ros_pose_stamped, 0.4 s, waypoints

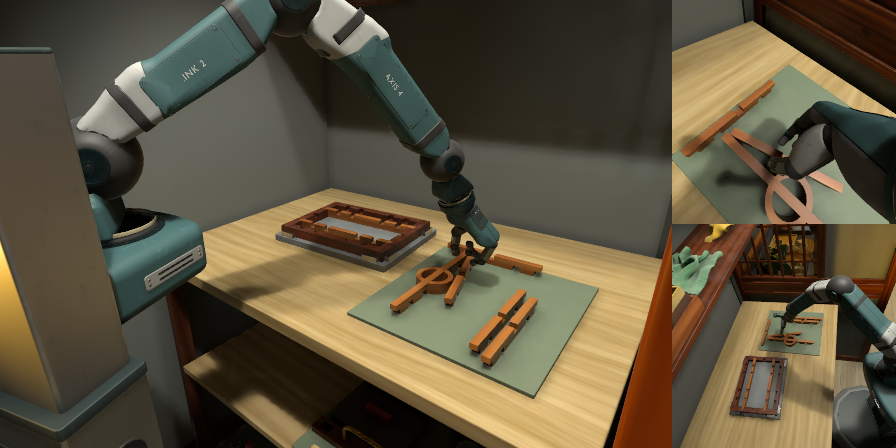R 487 -454 66, 40 31 -87, -9 -93 -37, 12, tips 15 28 124, 15 66 125, 7 43 74. Base. Camera -347 -526 452, 86 37 -36, 38 -92 -3
pose: {position: {x: 0.4868, y: -0.4540, z: 0.0659}, orientation: {x: -0.962, y: 0.082, z: -0.191, w: 0.175}}
gripper: {position: 0.0120}
thumb: {thumb_x: 0.0151, thumb_y: 0.0277, thumb_z: 0.1240}
index: {index_x: 0.0150, index_y: 0.0660, index_z: 0.1252}
middle: {middle_x: 0.0067, middle_y: 0.0435, middle_z: 0.0738}
base: {forward: 0.0000, left: 0.0000, turn_left: 0.000}

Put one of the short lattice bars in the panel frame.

pose: {position: {x: 0.4870, y: -0.4551, z: 0.0242}, orientation: {x: -0.963, y: 0.083, z: -0.190, w: 0.174}}
thumb: {thumb_x: 0.0152, thumb_y: 0.0274, thumb_z: 0.1240}
index: {index_x: 0.0149, index_y: 0.0662, index_z: 0.1252}
middle: {middle_x: 0.0066, middle_y: 0.0435, middle_z: 0.0737}
base: {forward: 0.0001, left: 0.0000, turn_left: 0.000}
